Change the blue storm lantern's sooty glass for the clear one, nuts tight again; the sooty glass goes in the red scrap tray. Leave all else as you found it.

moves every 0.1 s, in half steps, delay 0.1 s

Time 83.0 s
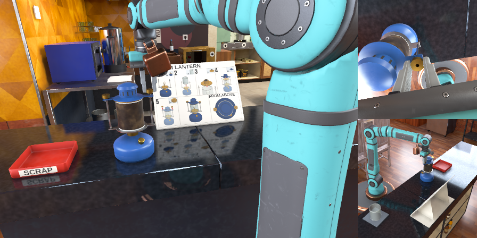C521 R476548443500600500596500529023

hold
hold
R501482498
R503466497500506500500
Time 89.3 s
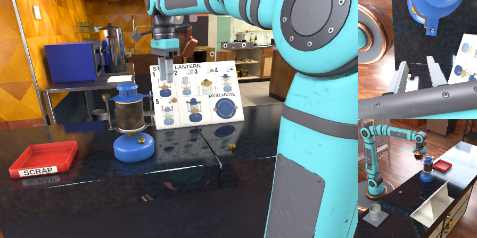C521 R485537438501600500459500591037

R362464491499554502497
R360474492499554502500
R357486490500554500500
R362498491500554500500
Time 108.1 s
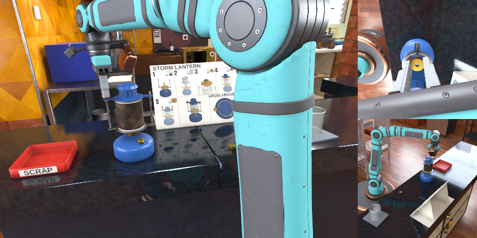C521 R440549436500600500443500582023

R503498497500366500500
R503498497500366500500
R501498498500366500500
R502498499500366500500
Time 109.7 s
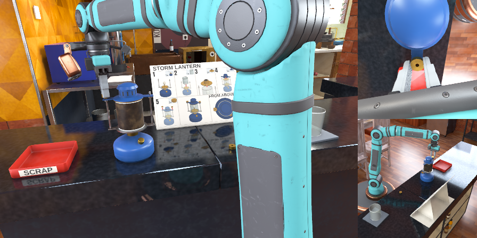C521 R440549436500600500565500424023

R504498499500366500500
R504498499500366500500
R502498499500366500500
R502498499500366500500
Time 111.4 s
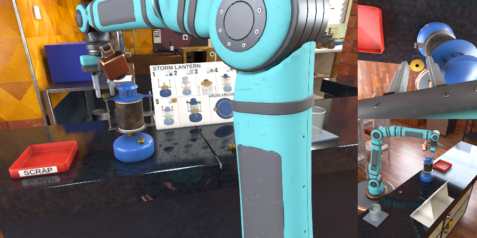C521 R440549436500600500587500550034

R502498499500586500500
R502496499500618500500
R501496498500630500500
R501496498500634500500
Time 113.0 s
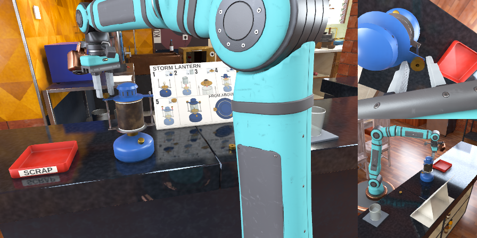C521 R440549436500600500426500433034

R502496499500548500500
hold
R501498498500502500466
hold
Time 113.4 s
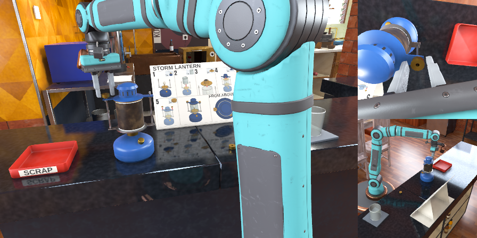C521 R440549436500600500413500450034

hold
hold
R502498499500494500500
R502498499500456500500
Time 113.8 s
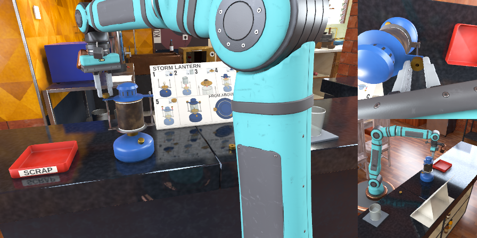C521 R440549436500600500414500449023

R502496499500414500500
R502496499500382500500
R502496499500370500500
R504496499500368500500
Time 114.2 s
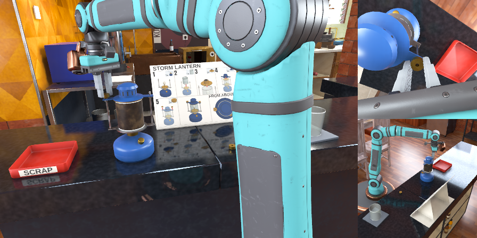C521 R440549436500600500455500411023

R504496499500366500500
R504494499500366500500
R504494499500366500500
R502494499500366500500
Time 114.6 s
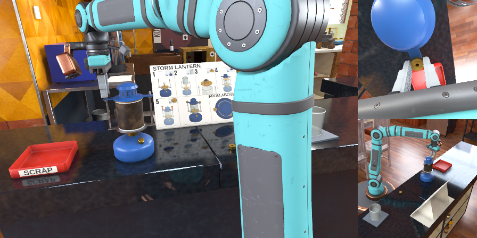C521 R440549436500600500531500405023

R502494499500366500500
R502494499500366500500
R504494499500366500500
R504492499500366500500
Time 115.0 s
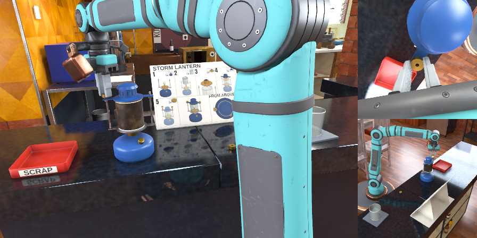C521 R440549436500600500589500455023

R502492499500366500500
R502492499499366498500
R502496499499374498500
R502498499499410498500
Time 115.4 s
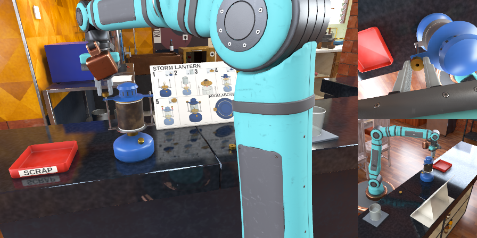C521 R440548436500600500595500531023

R502498499500452500500
hold
hold
hold
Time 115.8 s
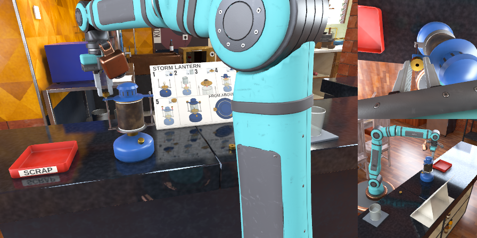C521 R440548436500600500587500550023

R502482499
R504462499
R515432500500502500500
R531412499500506500500
R560406499500512500500
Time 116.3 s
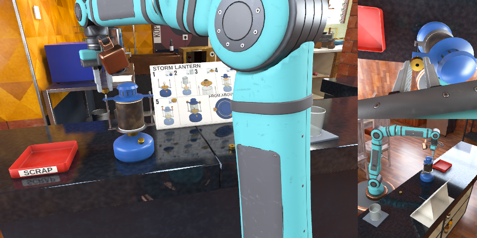C521 R441541436500600500587500549023

R589414499500518500500
R617440501500524500500
R634472500500528500500
R638508501502528499500
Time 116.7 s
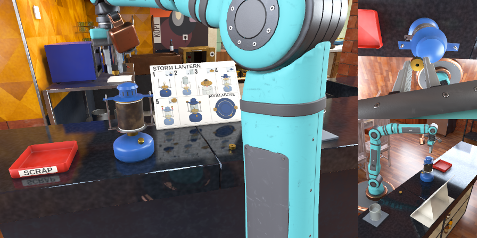C521 R456528437500600499592500540023

R634538500502528499500
R625562500501528498500
R615580501499528498500
R607592502499526498500
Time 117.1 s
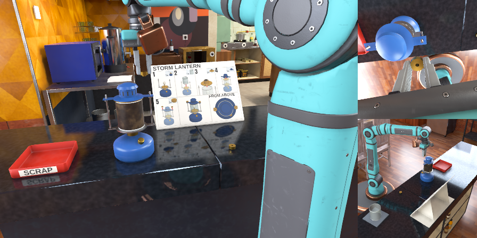C521 R481537437500600500598500522023

R598602500500524500500
R589608499502522499500
R583614498502522499500
R575618499499522498500
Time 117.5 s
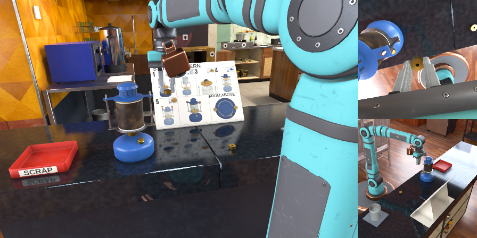C521 R496555437499600500600501509023

R568622498499520498500
R560626499499518498500
R554628499502516499500
R546630499500516500500
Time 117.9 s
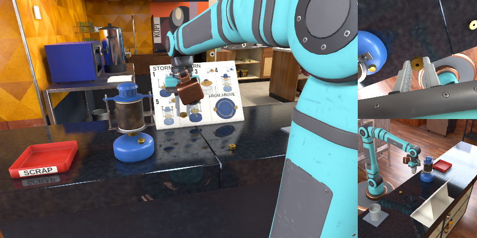C521 R506574437500600500600500499023

R537628497500514500500
R525614499
R514594498502506499500
R506566498
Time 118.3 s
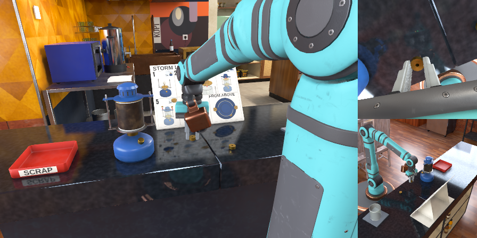C521 R512595438500600500600500491023

R501544498
R501522498500500500500
hold
hold
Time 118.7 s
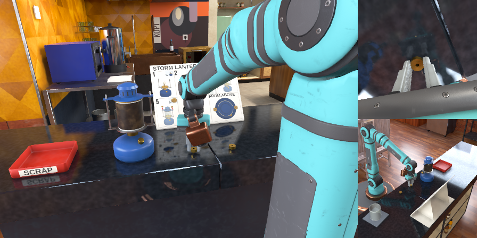C521 R512603437500600500600500490023

hold
R499498498500500500517
hold
hold
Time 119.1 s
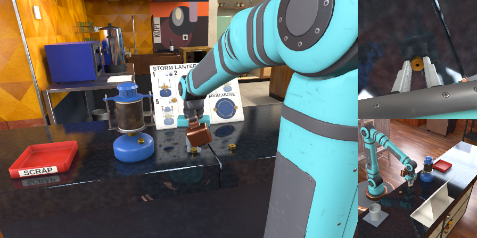C521 R512603437500600500600500490040

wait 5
R499498498
hold
hold
R499476498
R499450498500500500507
R498412499
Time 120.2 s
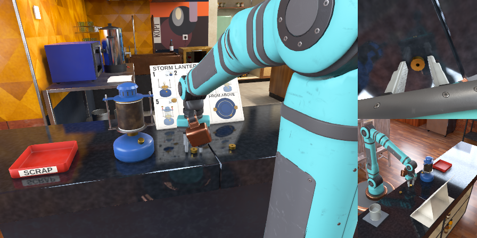C521 R512602437500600500600500490040

R493386498500500500506
R487368498
R479362498500498500505
R471360500
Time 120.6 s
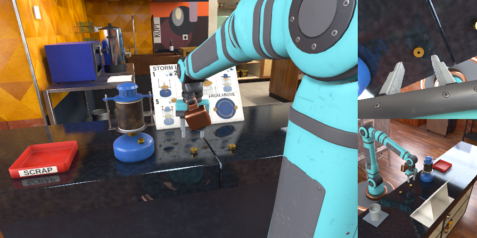C521 R511583437500600500600500490058

R463360501500496500506
R454362501500494500500
R446366499500490500507
R434370501500488500500
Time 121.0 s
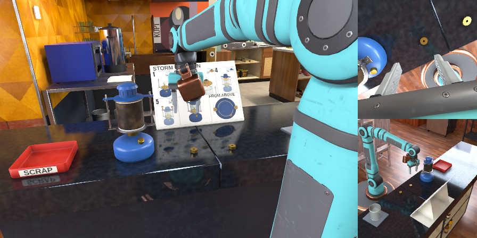C521 R503557438500600500600500494071

R423376500500486500506
R411386501500486500500
R398398501500484500506
R386416503501482502500
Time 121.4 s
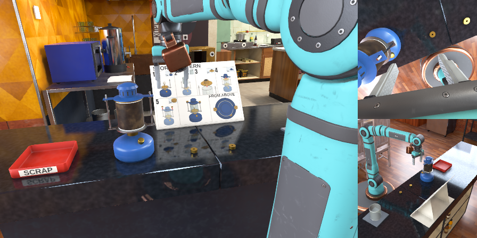C521 R491540438501600500600499501083

R376434504501480502505
R370460503501478502500
R371482503498480501500
R394502502498484501500
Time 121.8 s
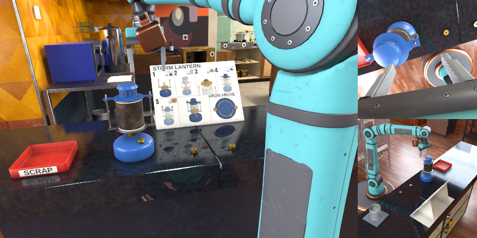C521 R468529439501600500599499514088

R423512502500490500500
R458512500501494502500
R482504497501498502503
hold
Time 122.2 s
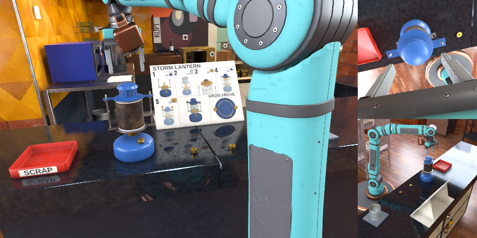C521 R458531440501600500598499518088

R499498498
hold
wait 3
R502520499
R502542501
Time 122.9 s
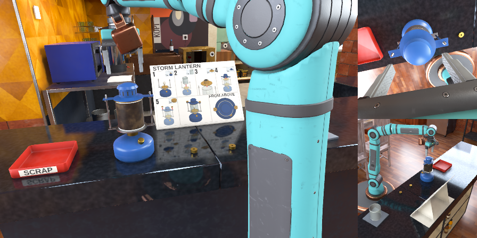C521 R458531439500600500598500518091

R502566501
R502576501
R504568499
R501550498
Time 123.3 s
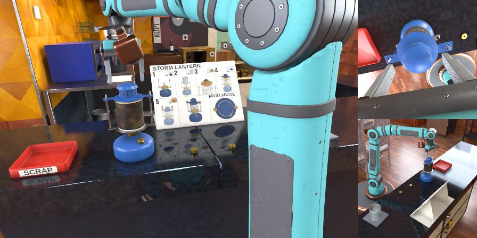C521 R458542440500600500598500518091

R501526498
hold
hold
R501498498500500500460
